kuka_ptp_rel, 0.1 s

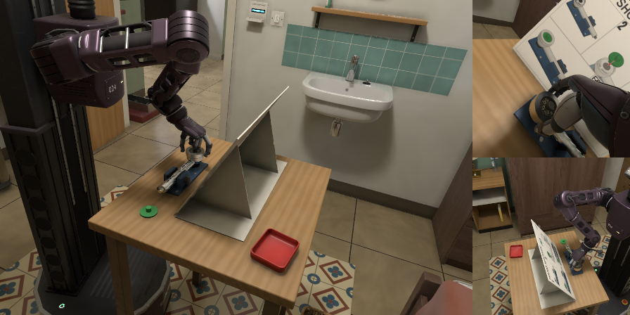R joints 109 4 -135 138 -137 76 -32, 356 -3 861, -1 0 -100, 100 -2 -1, 62, tips 12 2 105, 21 77 106, 5 77 106, -8 36 49, -18 35 44. Torso joints 633. Base. Camera 541 -871 1356, -5 87 -50, 99 11 9

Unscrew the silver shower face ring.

PTP_REL {A1 0.22, A2 -2.70, A3 1.47, A4 -3.68, A5 9.45, A6 1.12, A7 6.72}
GRIP(70.4)
SET_ring({ring_x 0.0, ring_y -0.3, ring_z 1.3})
SET_little({little_x -0.5, little_y 0.4, little_z 2.2})
